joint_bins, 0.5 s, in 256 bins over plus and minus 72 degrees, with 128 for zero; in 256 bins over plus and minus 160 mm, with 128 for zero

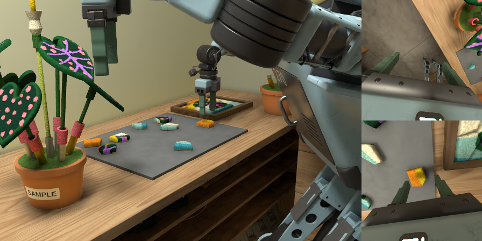R joints 81 108 -85 131 -102 60 64, 261 -477 69, 2 2 -100, -60 -80 -3, 63. L joints 129 48 -75 90 100 -115 45, 512 305 373, -1 -1 -100, 0 -100 1, 110. Torso joints 412. Base. Camera 412 973 470, -3 -96 -29, -100 4 -2

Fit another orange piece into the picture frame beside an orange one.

127 123 129 129 124 131 134 146 128 128 128 128 128 128 128 255 128 128 128 128
